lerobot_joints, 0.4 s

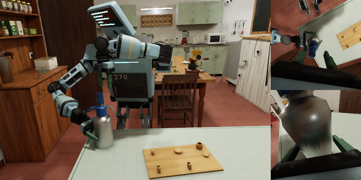R joints 68 48 -77 101 132 -12 101, 498 -72 68, 37 88 -30, 92 -39 0, 110. L joints 126 4 -81 78 -78 101 -134, 475 -42 341, 0 -1 -100, 51 86 -1, 56. Torso joints 441. Base. Camera 1352 264 610, -94 -16 -31, -16 99 -4
{"right_j1.pos": 67.5, "right_j2.pos": 47.6, "right_j3.pos": -77.4, "right_j4.pos": 101.1, "right_j5.pos": 131.8, "right_j6.pos": -12.2, "right_j7.pos": 100.8, "right_grip.pos": 100, "left_j1.pos": 126.4, "left_j2.pos": 3.8, "left_j3.pos": -81.5, "left_j4.pos": 78.0, "left_j5.pos": -78.2, "left_j6.pos": 101.1, "left_j7.pos": -134.2, "left_grip.pos": 50, "t1.pos": 440.8, "forward.pos": 0.0, "left.pos": 0.0, "turn_left.pos": 0.0}

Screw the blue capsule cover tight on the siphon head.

{"right_j1.pos": 63.1, "right_j2.pos": 57.0, "right_j3.pos": -71.3, "right_j4.pos": 107.7, "right_j5.pos": 134.8, "right_j6.pos": -16.2, "right_j7.pos": 98.3, "right_grip.pos": 100, "left_j1.pos": 130.4, "left_j2.pos": 13.7, "left_j3.pos": -82.0, "left_j4.pos": 93.8, "left_j5.pos": -71.5, "left_j6.pos": 99.9, "left_j7.pos": -127.6, "left_grip.pos": 50, "t1.pos": 439.9, "forward.pos": 0.0, "left.pos": -0.1, "turn_left.pos": 0.0}
